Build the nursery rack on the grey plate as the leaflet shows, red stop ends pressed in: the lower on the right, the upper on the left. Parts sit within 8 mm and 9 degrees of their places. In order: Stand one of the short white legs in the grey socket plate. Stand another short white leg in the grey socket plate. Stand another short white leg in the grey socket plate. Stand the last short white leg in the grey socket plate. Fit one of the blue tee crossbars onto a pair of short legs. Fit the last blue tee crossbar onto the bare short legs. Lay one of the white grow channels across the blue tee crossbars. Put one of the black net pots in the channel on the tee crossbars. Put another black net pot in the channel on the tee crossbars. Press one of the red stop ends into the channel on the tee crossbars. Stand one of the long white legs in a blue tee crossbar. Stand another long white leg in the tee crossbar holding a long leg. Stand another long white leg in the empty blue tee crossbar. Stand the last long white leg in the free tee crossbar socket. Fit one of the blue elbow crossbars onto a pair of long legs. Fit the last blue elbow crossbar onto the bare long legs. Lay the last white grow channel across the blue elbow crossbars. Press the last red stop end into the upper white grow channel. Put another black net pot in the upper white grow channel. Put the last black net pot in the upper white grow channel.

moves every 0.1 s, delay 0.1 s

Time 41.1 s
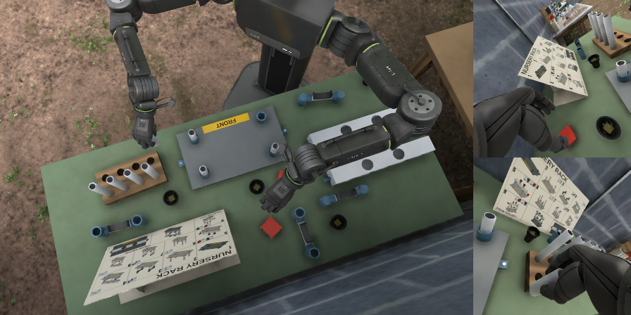C576 R434768341499600499479499402017t513523604i518551605m503554606r489546602l476548592e416724436 L530752288500600500573500569048t513491605i518430606m503430605r490430602l477429592e616700334

R550487541501476499500t501517495m500490496 L543538464500518500500
R556489533501476500500 L543538465499518500500
R560492525501476500500e500495497 L543538466499517500500
R563494518501476499500e501495486 L541539469499517500500
R564496512501476499500 L539539473499516500500
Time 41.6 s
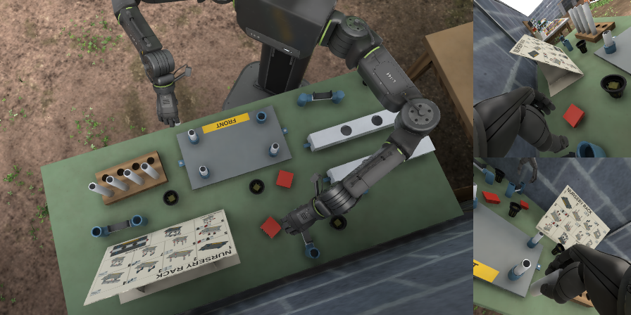C576 R455763356499600499513499401015t513524604i518550605m502554606r489546602l476548592e415723445 L547768273500600501588500548048t513491605i518430606m503430605r490430602l477429592e621713334

R565498509501476499500 L531536479499514500500
R566499507500475499500 L522531486499510500500
R566501507500475499500 L512522493499506500500
R565503508500476499500 L505512498499503500500
R564505509500476500500e514502454
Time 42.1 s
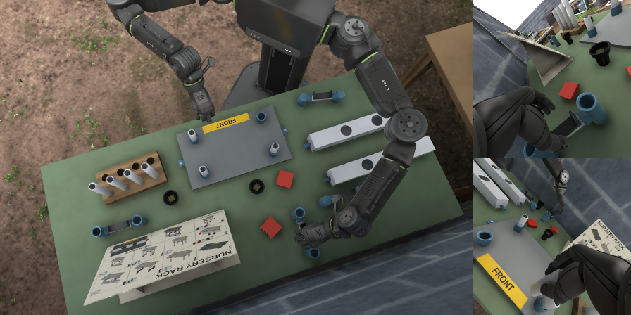C576 R481762360499600499546500411015t513524604i518550605m502554606r489546602l476548592e416722433 L559783264500600501595500532048t513491605i518430606m503430605r490430602l477429592e618722332

R563508510500476500500 Le497500498
R562512512500476500500 L500499501
R561515513500476499500
R558518514500477499500
R554519514500478499500
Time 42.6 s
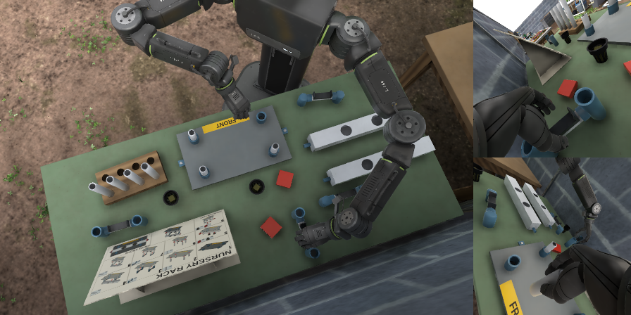C576 R508766363499600500574500432015t513524604i518550605m502554606r489546602l476548592e424724413 L560784263500600500595500531048t513491605i518430606m503430605r490430602l477429592e617723331

R544520512500482499500
R531521509500486500500
R517517506500491500500
R507511504t500513496i499494498
R502504502t500510497i499495498
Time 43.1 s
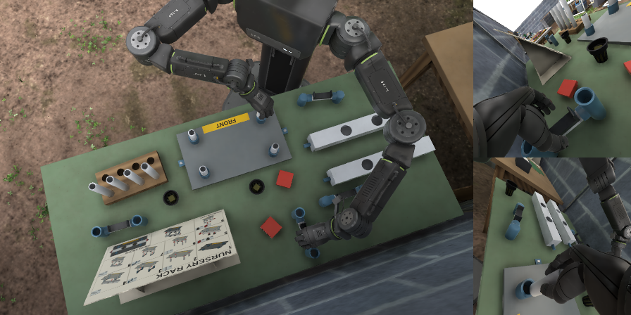C576 R525774367499600500588501453015t513524604i518550605m502554606r489546602l476548592e433730400 L560784263500600500595500531048t513491605i518430606m503430605r490430602l477429592e617723331

hold
Rt500511497i499496499
Rt500512497m501492496
hold
hold
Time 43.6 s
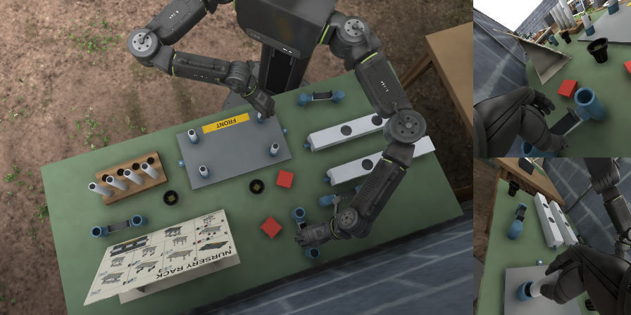C576 R526775367499600500589500454016t513523604i518550605m502554606r489546602l476548592e434731400 L560784263500600500595500531048t513491605i518430606m503430605r490430602l477429592e617723331

R499500502 L499498502
hold
R499500502 L499498502
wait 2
R500502502500500498500
R501504503501500496500
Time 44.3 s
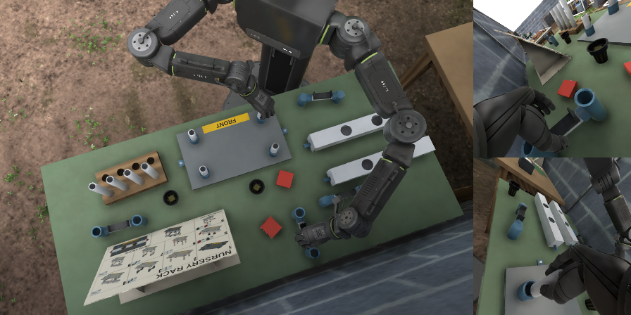C576 R525776368499600500589500454016t513523604i517550605m503554605r489546602l476548592e433731400 L560784263500600500595500531048t513491605i518430606m503430605r490430602l477429592e617723332

R501507503
R501509503
R500510502
R500510501
R500513501
